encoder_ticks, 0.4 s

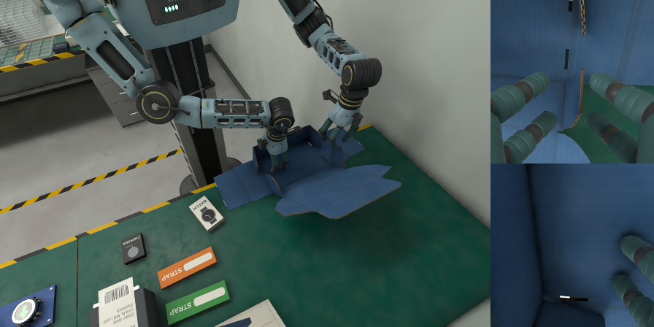R joints 31 -9 -68 60 33 -85 70, 337 95 23, -13 2 -99, 98 -15 -13, 75, tips 19 -46 131, 19 46 131, -19 43 131, -19 -44 131. L joints 18 33 -26 96 38 -98 -69, 445 259 112, -1 -1 -100, 7 100 -1, 30, tips 19 21 131, 19 -26 131, -19 -21 131, -19 21 131. Torso joints 843. Base. Camera 724 -239 659, -53 31 -79, 56 83 -5
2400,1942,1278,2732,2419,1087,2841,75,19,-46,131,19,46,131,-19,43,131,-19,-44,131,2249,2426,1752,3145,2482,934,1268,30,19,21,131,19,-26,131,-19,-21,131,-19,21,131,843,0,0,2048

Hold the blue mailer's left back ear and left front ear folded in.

2405,1929,1286,2687,2437,1100,2812,74,19,-47,132,19,44,132,-19,43,132,-19,-45,132,2267,2428,1737,3133,2484,941,1222,30,19,23,131,19,-23,131,-19,-23,132,-19,23,132,843,0,0,2048
